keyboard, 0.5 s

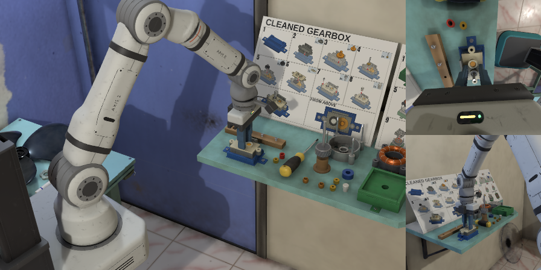R 61 1058 1452, -1 100 0, -53 -1 -85, 25. Camera 1108, -3 58 82, 100 5 0

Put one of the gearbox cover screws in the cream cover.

> d3 r37 w3 q5 x3
